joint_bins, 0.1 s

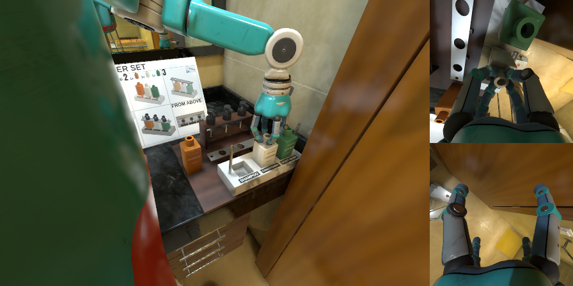R joints 85 140 -38 128 -52 87 -63, 236 -437 626, 56 -3 -83, -7 -100 -1, 126, tips 0 -73 123, 72 0 123, 0 72 123, -72 0 123. L joints 48 59 -64 98 74 -73 -161, 436 306 136, 0 -7 -100, 88 -47 3, 17, tips 0 14 123, 15 0 124, 0 -16 124, -15 0 123. Torso joints 599. Base. Head 58 38. Camera 121 73 406, 42 67 -62, 85 -53 0

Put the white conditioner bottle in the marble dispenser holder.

128 128 128 128 128 128 128 255 128 128 128 128 128 128 128 128 128 128 128 128 128 128 128 128 128 128 128 8 128 131 129 133 128 130 128 123 130 124 128 130 128 128 128 128 128 128
